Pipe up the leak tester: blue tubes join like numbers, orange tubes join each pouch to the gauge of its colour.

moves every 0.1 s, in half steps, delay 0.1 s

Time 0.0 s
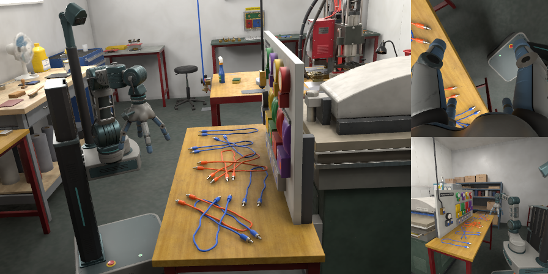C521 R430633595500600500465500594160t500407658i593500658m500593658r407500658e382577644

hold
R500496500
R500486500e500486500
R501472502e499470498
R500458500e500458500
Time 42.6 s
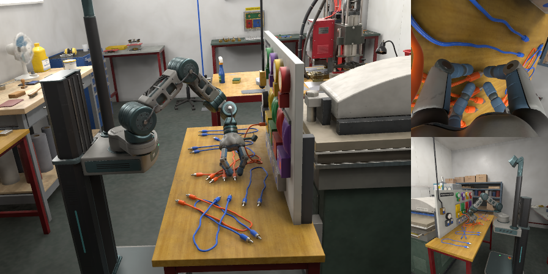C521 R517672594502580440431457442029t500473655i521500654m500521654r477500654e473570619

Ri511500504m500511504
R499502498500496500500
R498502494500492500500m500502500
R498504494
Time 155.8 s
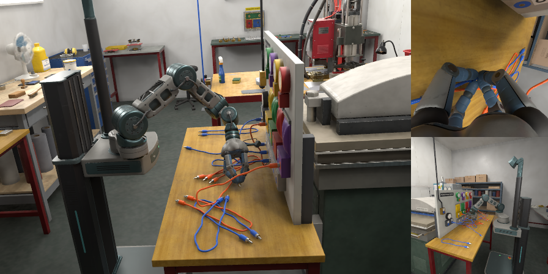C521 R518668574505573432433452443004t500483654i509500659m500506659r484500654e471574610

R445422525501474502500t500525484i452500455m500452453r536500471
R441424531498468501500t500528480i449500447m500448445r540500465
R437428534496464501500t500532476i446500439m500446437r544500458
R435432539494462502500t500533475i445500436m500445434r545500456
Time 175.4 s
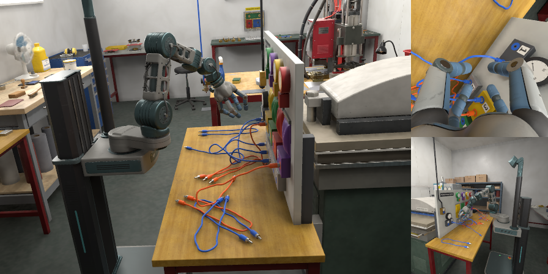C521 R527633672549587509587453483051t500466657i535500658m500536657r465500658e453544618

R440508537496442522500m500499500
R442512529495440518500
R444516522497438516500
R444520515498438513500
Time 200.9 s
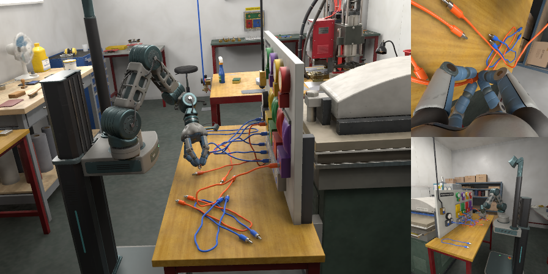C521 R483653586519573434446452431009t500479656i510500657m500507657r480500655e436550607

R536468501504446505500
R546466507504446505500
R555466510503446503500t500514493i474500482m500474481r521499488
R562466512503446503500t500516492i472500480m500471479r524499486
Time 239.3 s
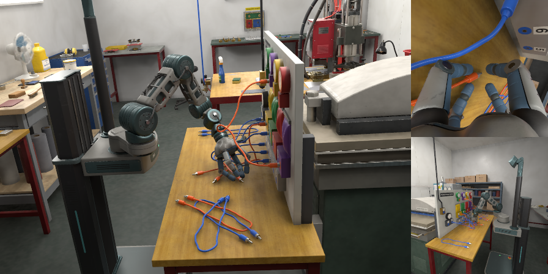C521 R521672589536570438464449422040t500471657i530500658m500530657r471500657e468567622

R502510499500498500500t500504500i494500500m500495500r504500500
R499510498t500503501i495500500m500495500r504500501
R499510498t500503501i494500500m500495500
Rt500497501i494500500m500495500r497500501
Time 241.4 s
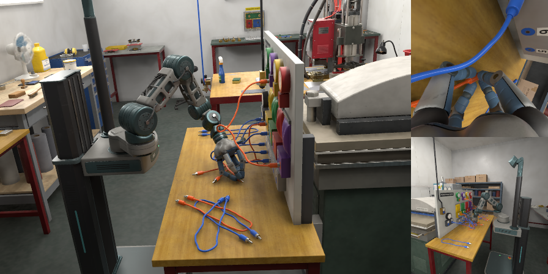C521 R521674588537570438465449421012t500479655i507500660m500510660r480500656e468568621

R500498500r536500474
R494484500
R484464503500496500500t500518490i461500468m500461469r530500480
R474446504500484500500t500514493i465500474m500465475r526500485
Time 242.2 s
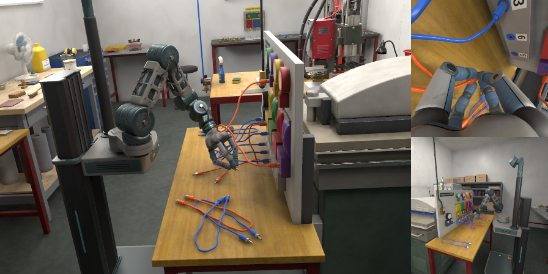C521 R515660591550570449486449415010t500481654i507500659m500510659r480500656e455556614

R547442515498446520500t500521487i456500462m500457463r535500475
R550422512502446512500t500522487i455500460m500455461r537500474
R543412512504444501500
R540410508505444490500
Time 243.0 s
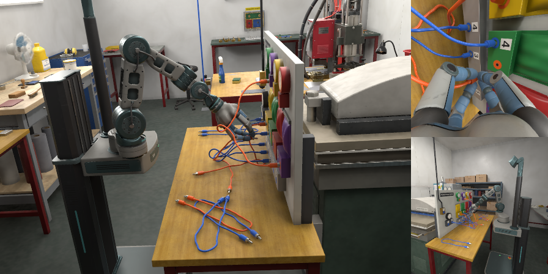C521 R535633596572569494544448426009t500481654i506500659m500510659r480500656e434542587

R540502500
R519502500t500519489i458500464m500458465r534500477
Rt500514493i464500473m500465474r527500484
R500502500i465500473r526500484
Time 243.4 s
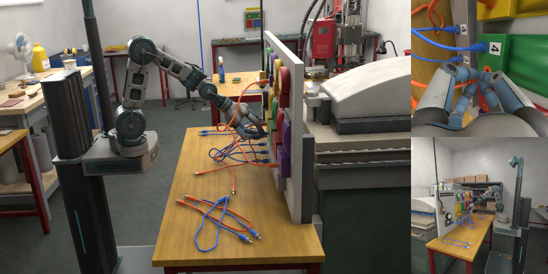C521 R543632596573568496545448427009t500481654i506500659m500510659r480500656e440544587

R500502500500498500500
hold
hold
hold
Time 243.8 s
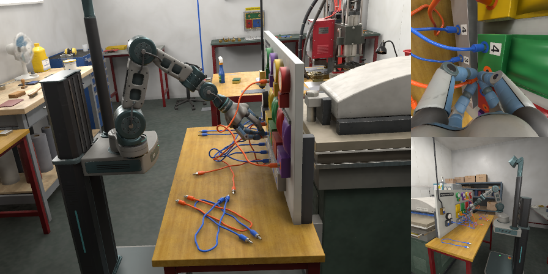C521 R543633596573568497546448428010t500481654i506500659m500510659r480500656e440544587

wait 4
R502498499499502498500
R506496500501504497500
R509498501
R511498501
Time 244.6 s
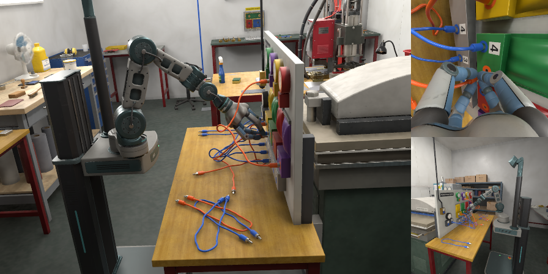C521 R544632596574568496544448427010t500481654i506500659m500510659r480500656e440544588

R511500501
R511498501
R510500499
R510500499
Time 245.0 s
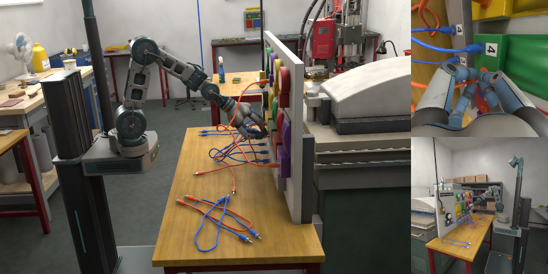C521 R546632596574568496544448426010t500481654i506500659m500510659r480500656e442544588

R510500499t500516492i463500471m500463472r528500482
R514500498t500518490i460500467m500460468r532500479
R516502497t500521488i457500462m500457463r535500475
R518504497t500522487i455500460m500455461r537500473
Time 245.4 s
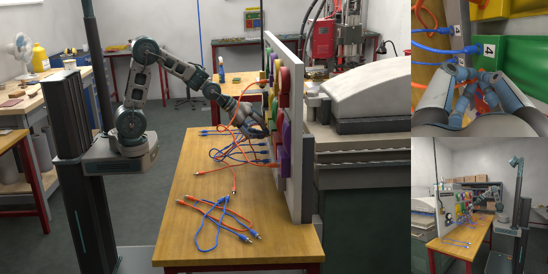C521 R547632597573568496544448426010t500481654i506500659m500510659r480500656e443544588

hold
hold
hold
hold
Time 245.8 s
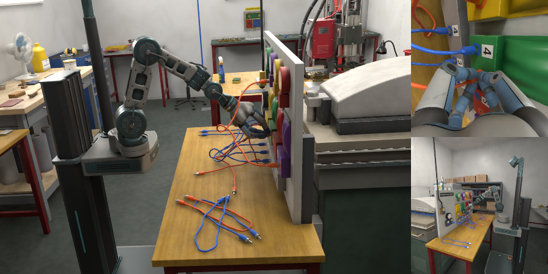C521 R548632597574568496544448426009t500481654i506500659m500510659r480500656e444545588

R506506494
R508506491
hold
R512506492
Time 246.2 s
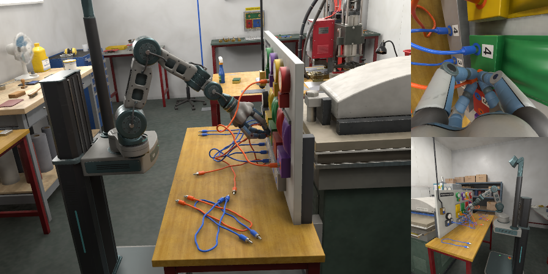C521 R548632597574568497544448427009t500481654i506500659m500510659r480500656e444545588

R515506493
R517506493
R520508492
R521508493
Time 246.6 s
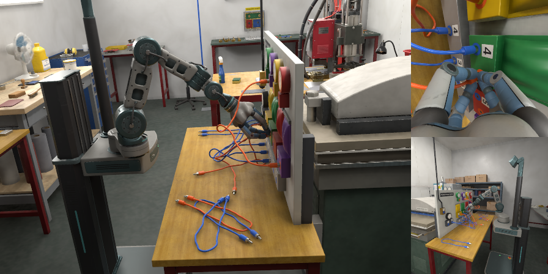C521 R548632597573568497544449427009t500482654i506500659m500510659r480500656e445545588

R523508493
R525508492
R529510491
R531510492
hold
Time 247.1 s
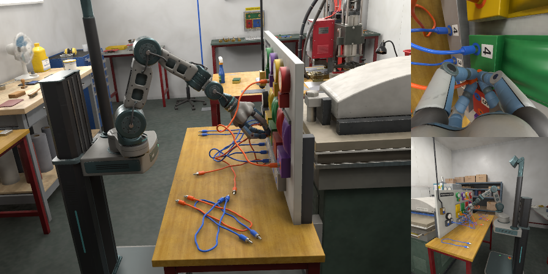C521 R549632597573568497545449427009t500482654i506500659m500509659r480500656e446545588

hold
R518510492
R510510491
hold
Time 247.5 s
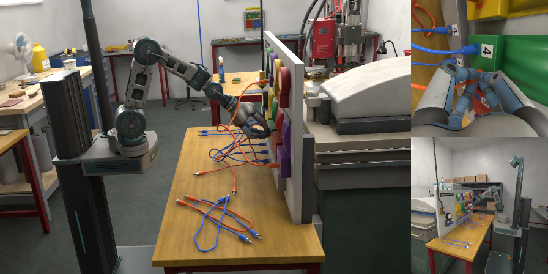C521 R549632597573568497544449427009t500482654i506500659m500509659r480500656e445545588

R516512491
R520512492
R524512490
R529512491
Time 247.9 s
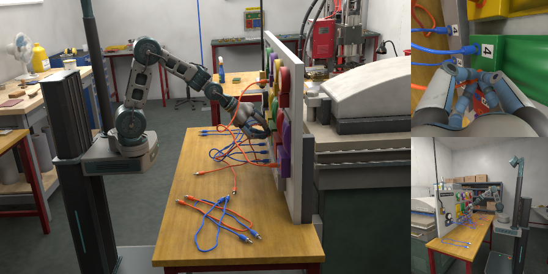C521 R549632596574568497544449427009t500482654i506500659m500509659r480500656e445545588

R531512490
R535514491
R539514490
R541516491
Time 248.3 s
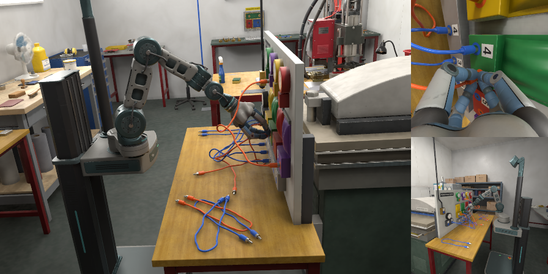C521 R549632596573568497545449427007t500483653i506500659m500509659r480500656e446545588

R545516490
hold
hold
R534512494
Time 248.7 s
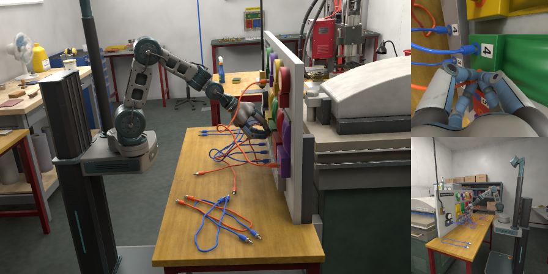C521 R549632596573568497545449427006t500483653i506500659m500509659r480500656e447545588

R524508495
R511504496
R504502499
R504500499
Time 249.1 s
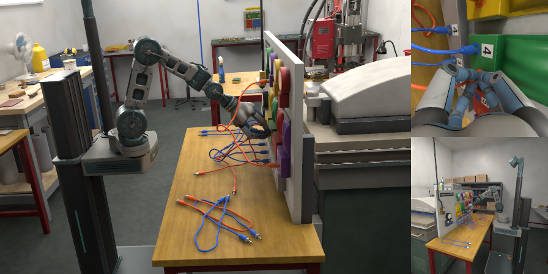C521 R549632596573568496544449426006t500484653i506500659m500509659r480500656e445545588

hold
R504502499
hold
hold
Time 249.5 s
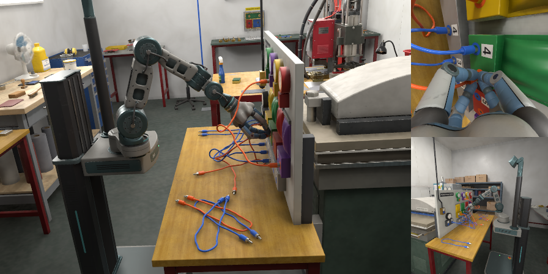C521 R549632596574568496544448426007t500484653i506500659m500509659r480500656e445545588

R501502497
R499502498t500518489i456500461m500457462r536500474
R499502498499500498500t500512494i468500474m500468475r528500483
R497504499t500500501i496500491m500494491r510500495
R497504499499500496500t500491504i517500498m500514498r496500501
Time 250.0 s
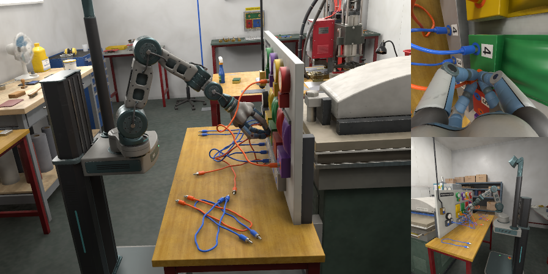C521 R549632596574567496543448426007t500484653i506500659m500510659r480500656e444544588

R496504499499500496500t500490504i519500499m500516499r494500502
R496504499498498494500t500491503r494500502
R496506499500498494500t500494503m500508501r494500502
R497502499500500494500t500499501i505500501m500505501r498500501e495506497
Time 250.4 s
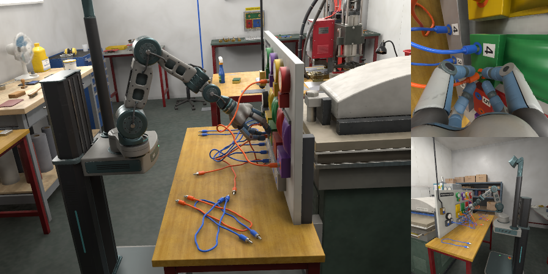C521 R548633596576565496542446427029t500474657i521500657m500522657r475500657e444545589

R498502501501500496500t500501500i504500501m500504501
Rt500502499i504500501m500504501r501500499
R500502500499500498500t500502499i502500500m500502500
R500502500i501500500m500501500
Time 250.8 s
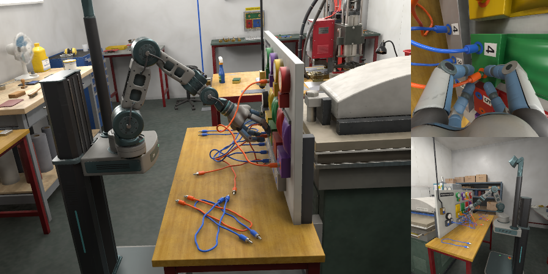C521 R547633596578562496540445427034t500473658i526500657m500526657r473500658e443545588

hold
Rm500500501
Rt500505500i496500500m500496500r504500500
hold
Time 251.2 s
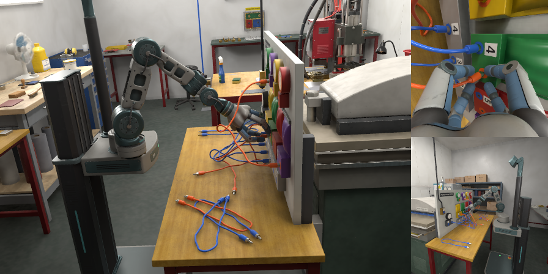C521 R547633596579562496540444427033t500474658i526500657m500526657r474500657e443545588

Rt500503500i495500500m500495500r504500500
Rt500499499i495500500m500495500r504500500
Ri496500500m500495500r502500500
Rt500499500i495500500m500495500r499500500
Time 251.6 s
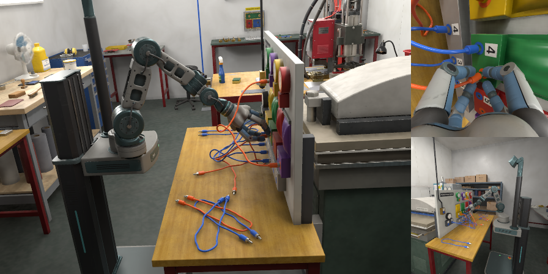C521 R547634596579562496540444427026t500476658i521500657m500521657r478500657e444545588

Ri495500500m500495500
Ri495500500m500495500r499500500
Ri495500500m500495500
Ri495500500m500495500
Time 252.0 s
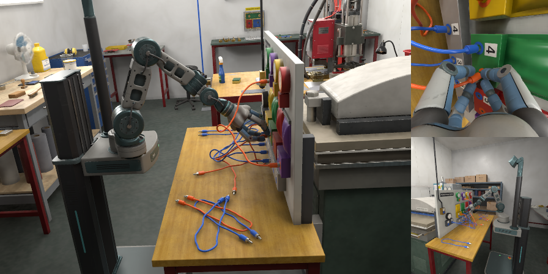C521 R547633596579562496540444427021t500475658i515500657m500515658r477500657e444545588

Ri495500500m500495500
Ri495500500m500495500
Ri495500500m500494500
Rt500501499i499500499m500496499
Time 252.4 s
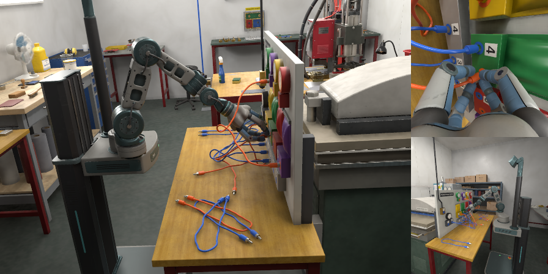C521 R547633596579562496540444427017t500475658i512500658m500511658r477500658e444545588

Rt500509496i488500493m500488493r512500495
Rt500506497i491500494m500491494r508500496
R500500500t500506498i490500495m500490494r508500497
Rt500506498i489500495m500490494r508500497
Rt500507498i488500494m500488494r509500496
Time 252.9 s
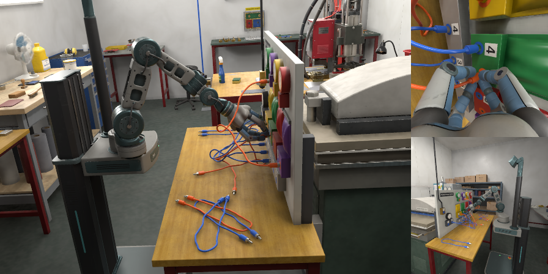C521 R547633596579562496540444427013t500478657i510500658m500510658r480500657e444545588

Rt500508497i487500493m500487493r511500495
Ri486500492m500486492r512500495
Rt500509496i485500491m500485491r513500494
Ri484500490m500484490r514500493
Rt500510496i483500490m500483490r515500493
R502494499t500511495i482500489m500482489r516500492
R503490497t500512494i481500488m500481488r517500491
R506492498i480500487m500480487r518500490
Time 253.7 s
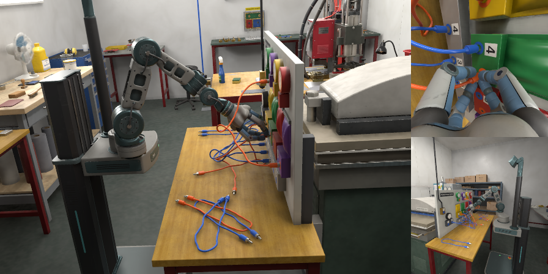C521 R547633596579562496540444427012t500478657i510500657m500509657r480500656e443545588

R510496499t500513494i479500487m500479487r519500490
R512496498t500513494i478500486m500478486r520500489
R514496498t500514493i477500485m500477485r521500488
R518498498t500515493i476500484m500476484r522500488
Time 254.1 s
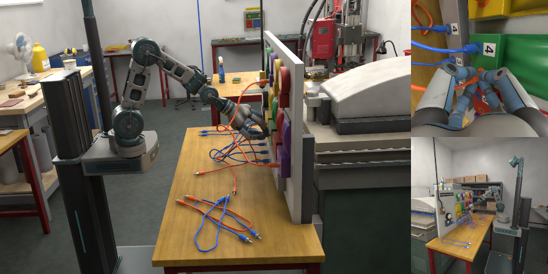C521 R547633596578562496541445427011t500479656i509500657m500509657r481500656e443545588

R520498498t500515492i475500483m500475483r523500487
R522498497t500516492i474500482m500474482r524500486
R525500499t500517491i473500481m500473481r525500485
R527500498501500496500
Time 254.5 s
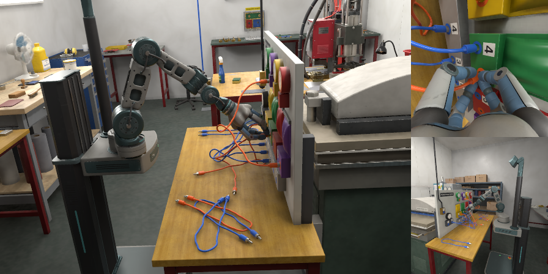C521 R548633596578563496541445427010t500479656i509500657m500508657r481500656e444545588

R529500497t500518491i471500480m500472480r527500484
Rt500519490i471500479m500471478r528500483
Ri470500478m500470477r528500482
Rt500520489i469500477m500469477r529500481
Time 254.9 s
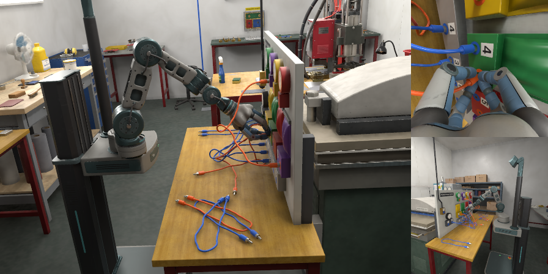C521 R549633596578562497541445427010t500479656i509500656m500508656r482500656e445546588

Rt500521489i468500476m500468476r530500481
Rt500522488i467500475m500467475r531500480
R515502500i466500474m500466474r532500479
R511502501t500523487i466500473m500466472r533500478
R513502500i465500472m500465472r534500477
R516504499t500524486i464500471m500464470r534500476
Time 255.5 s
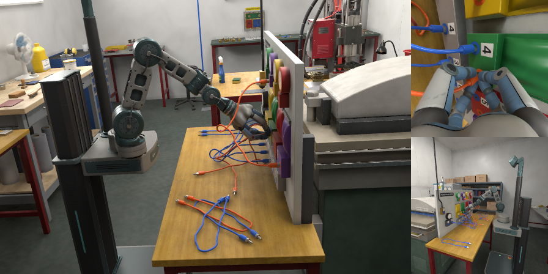C521 R549633596578562496540445427010t500479656i509500656m500508656r482500655e445546588

R521504500t500525486i463500470m500463469r535500475
R525504499t500525485i462500468m500462468r536500474
R527504500
R531506499
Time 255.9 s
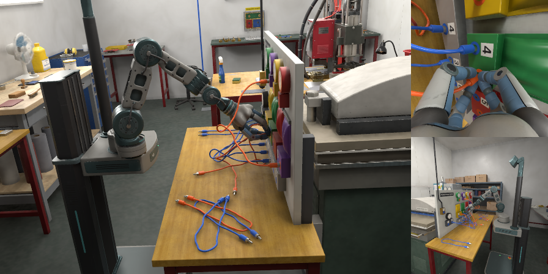C521 R549633596578562497541445427010t500479656i508500656m500508656r482500655e446546588

R535506499
R539506498
R544508499
R546508498
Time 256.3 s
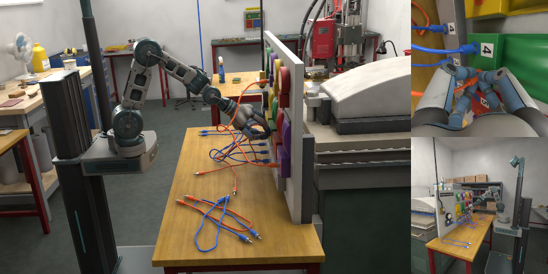C521 R549633596578563497541445427009t500479655i508500656m500508656r482500655e446546588

hold
R546508498
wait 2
R535506499
R525504499
R515504500
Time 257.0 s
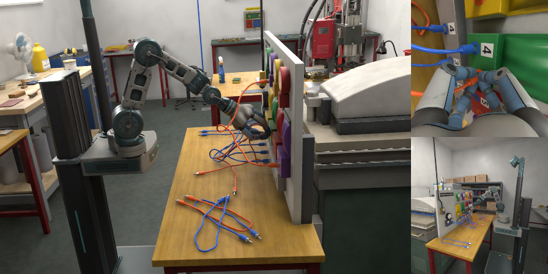C521 R549633596578562496541445427009t500480655i508500656m500508656r482500655e446546588

R506502500
R504502501
hold
hold
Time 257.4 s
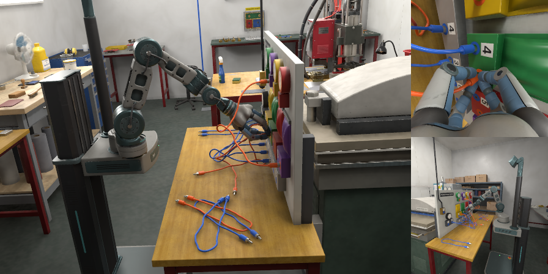C521 R549633596579562496540444427009t500480655i508500656m500508656r482500655e445546588

R504502501t500530481i457500460m500457460r541500466
R502502499t500527483i460500465m500461465r538500470
R500502500t500510496i485500491m500485491r515500493
R498502501t500499500i501500500m500501500r499500500
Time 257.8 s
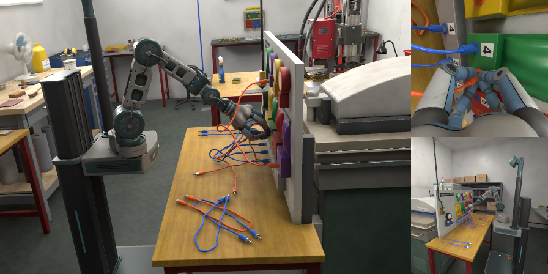C521 R549633596579561496540444427010t500479656i509500656m500508656r482500655e445546588

R498502501t500497500i503500500m500503500r497500500
R496502501t500495500i505500500m500505500r495500500
R494502502500498500500t500494500i513500500m500514500r493500500
R494500500t500493501i513500500m500513500r492500501
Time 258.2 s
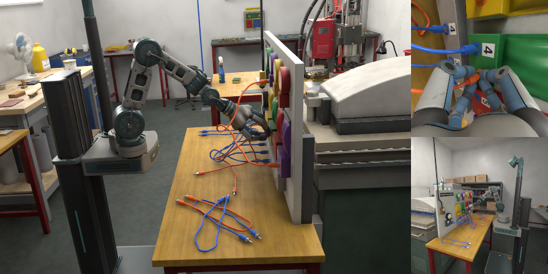C521 R549633596579561497540444427019t500475656i513500657m500513657r477500656e445545588

R494500500t500496501m500511500r496500501
R496500501t500502501i506500501m500507501r500500501
R496500501t500504501
R498500501t500504500
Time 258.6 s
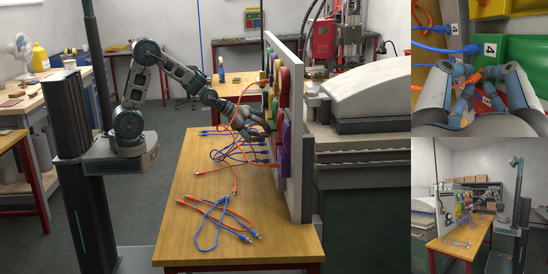C521 R547633596579561497541444428034t500471657i525500657m500524657r473500657e444545588

hold
Rt500506500i495500500m500495500r504500500
Rt500505500r504500500
Rt500505500i494500500m500495500r504500500
Rt500499500i495500500m500495500r504500500
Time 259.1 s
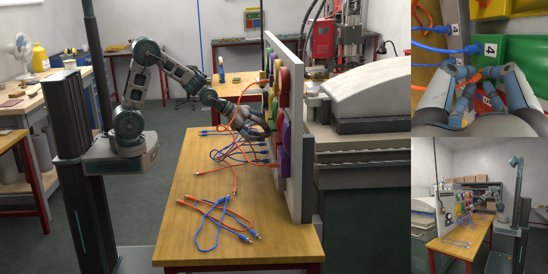C521 R547633596579561497541444428026t500477658i522500658m500522658r476500657e443545588

Ri495500500m500495500r500500501
Ri495500500m500495500
Ri494500500m500494500r499500500
Ri494500500m500494500
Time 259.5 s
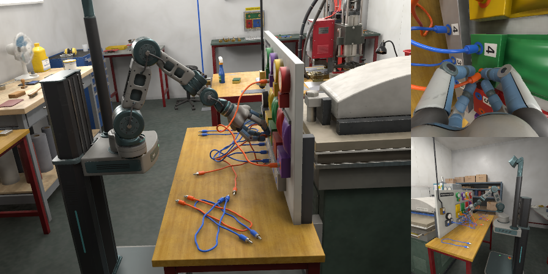C521 R547633596579561497541444428022t500476658i516500658m500517658r477500658e443545588

Ri494500500m500494500
Ri494500500m500494500
Ri494500500m500494500
Rt500502499i496500499m500495499r501500499
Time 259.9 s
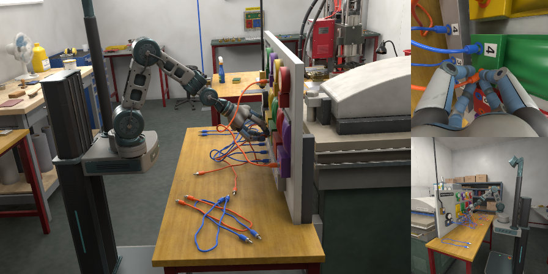C521 R547633596579561497541444428017t500476658i511500659m500512659r477500658e443545588

Rt500514493i480500487m500480487r520500490
Rt500522488i468500476m500469476r532500481
Rt500522488i467500474m500467474r533500480
Rt500524486i463500468m500463469r536500475
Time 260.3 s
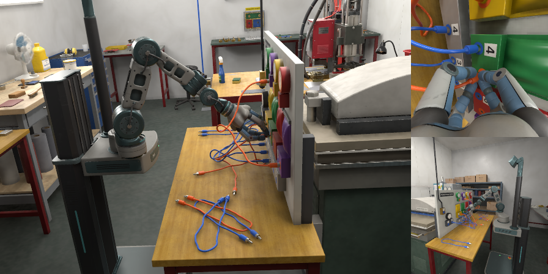C521 R547633596579561497540444428010t500480656i509500658m500509657r480500656e443545588

Rt500527483i459500462m500460463r540500469
hold
Rt500526484i459500463
Rm500460464
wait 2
R500498500
R502496499
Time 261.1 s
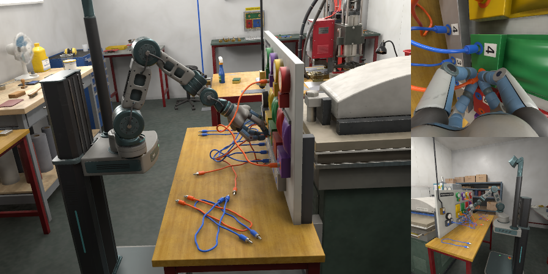C521 R547633596579561497540444428009t500480655i508500657m500508657r481500656e443545588

R504496501
R508498500
R511500501t500529481i456500456m500456457r544500463
R515500500t500533477i452500449m500453450r548500457
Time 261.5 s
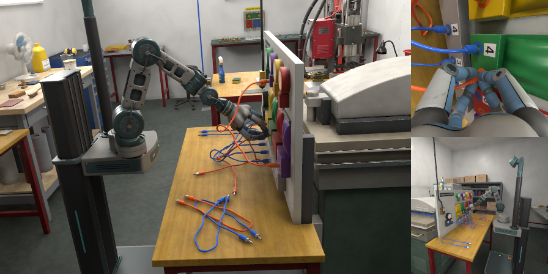C521 R547633596579562497541444428009t500480655i508500657m500508657r481500656e443545588

R516500499t500536473i450500442m500451443r551500450
R518500498
R521502500t500535474
R523502499t500535473
